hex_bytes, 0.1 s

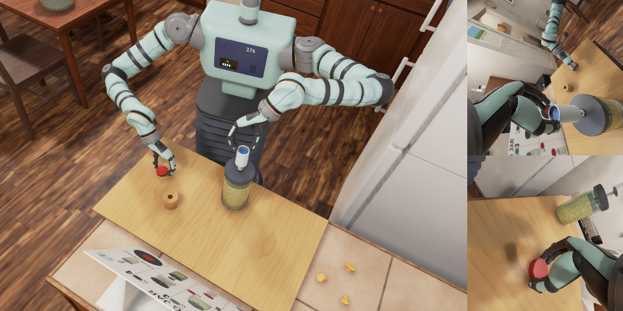R -152 990 733, -12 97 -23, 89 0 -45, 38, tips 13 12 104, 18 63 106, 4 63 105. L 99 726 635, -1 93 -36, 100 -1 -7, 32, tips 13 -17 105, 18 -62 105, 3 -61 105. Base. Camera 1930, 7 77 63, 100 -10 0

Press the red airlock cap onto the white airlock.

7FB8047DD800800800B9780680E7FA8017EC7FF7FC7EB8007E48087EF800800800982800800800800800800800800800800800800
